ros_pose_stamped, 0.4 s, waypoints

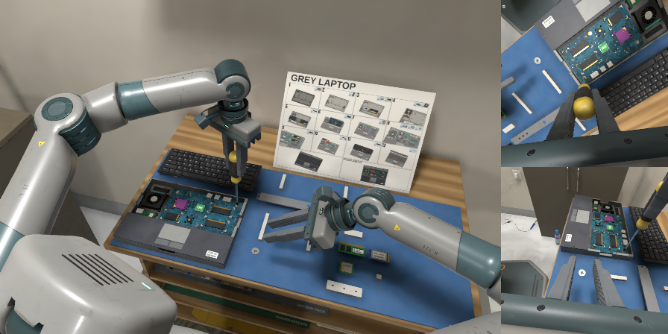R 467 -183 940, 15 78 -61, 98 -19 -1, 32. L 620 -82 995, 0 0 -100, 61 80 0, 29. Base. Camera -56 -180 1696, 69 6 -72, 8 -100 0
right_pose: {position: {x: 0.4672, y: -0.1833, z: 0.9399}, orientation: {x: -0.694, y: -0.569, z: -0.338, w: 0.283}}
right_gripper: {position: 0.0319}
left_pose: {position: {x: 0.6196, y: -0.0822, z: 0.9953}, orientation: {x: -0.319, y: -0.948, z: 0.002, w: 0.001}}
left_gripper: {position: 0.0286}
base: {forward: 0.0000, left: 0.0000, turn_left: 0.000}

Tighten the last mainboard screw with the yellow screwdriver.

right_pose: {position: {x: 0.4674, y: -0.1832, z: 0.9399}, orientation: {x: -0.694, y: -0.569, z: -0.338, w: 0.283}}
left_pose: {position: {x: 0.6198, y: -0.0806, z: 1.0016}, orientation: {x: -0.168, y: -0.986, z: -0.003, w: 0.002}}
left_gripper: {position: 0.0196}
base: {forward: 0.0000, left: 0.0001, turn_left: 0.000}
